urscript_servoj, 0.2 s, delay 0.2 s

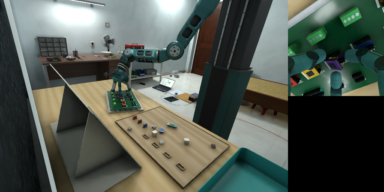R joints 40 19 67 37 -72 111, 450 -224 41, -3 3 -100, -92 -38 1, 35, tips 0 -26 152, 21 12 152, -23 13 152. Torso joints 801. Base. Camera 681 582 400, -40 -83 -39, -91 41 7
servoj([0.6941, 0.3368, 1.1706, 0.6502, -1.2508, 1.9431])
rq_move(195)
set_thumb([0.000, -0.026, 0.152])
set_index([0.021, 0.012, 0.152])
set_middle([-0.023, 0.013, 0.152])
set_torso([0.801])
set_base([0.000, 0.000, 0.0000])

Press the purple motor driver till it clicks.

servoj([0.6931, 0.3263, 1.2386, 0.6385, -1.2935, 1.9837])
rq_move(212)
set_thumb([0.000, -0.021, 0.152])
set_index([0.016, 0.010, 0.152])
set_middle([-0.018, 0.011, 0.152])
set_base([0.000, 0.000, 0.0005])
